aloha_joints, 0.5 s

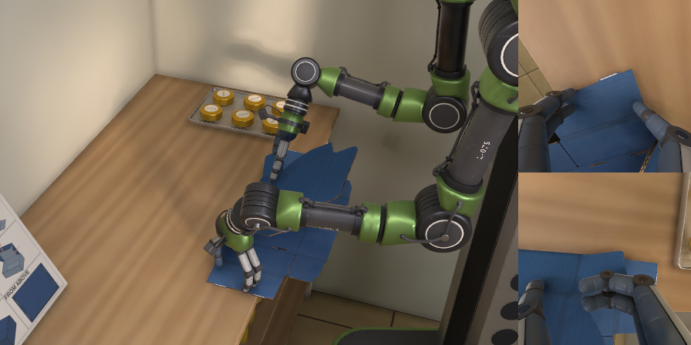R joints 18 -14 114 35 -92 79, 415 -277 56, 22 -15 -96, -16 -98 11, 58, tips 0 -92 136, 12 -17 111, -12 -17 112. L joints -8 2 91 26 -63 135, 523 119 19, 0 1 -100, 69 -73 -1, 80, tips 0 49 145, 12 -48 146, -12 -48 146. Torso joints 690. Base. Camera 524 1234 1094, -3 -81 -59, -100 2 4
[-0.134, 0.042, 1.590, 0.459, -1.102, 2.357, 0.63, 0.000, 0.049, 0.145, 0.012, -0.048, 0.146, -0.012, -0.048, 0.146, 0.323, -0.247, 1.987, 0.614, -1.610, 1.377, 0.46, 0.000, -0.092, 0.136, 0.012, -0.017, 0.111, -0.012, -0.017, 0.112, 0.690, 0.000, 0.000, 0.000]

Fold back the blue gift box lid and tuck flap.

[-0.134, 0.039, 1.562, 0.464, -1.085, 2.349, 0.63, 0.000, 0.048, 0.146, 0.012, -0.047, 0.147, -0.012, -0.047, 0.147, 0.369, -0.309, 2.228, 0.718, -1.752, 1.345, 0.59, 0.000, -0.051, 0.145, 0.012, 0.038, 0.147, -0.012, 0.038, 0.147, 0.689, 0.000, 0.000, 0.000]
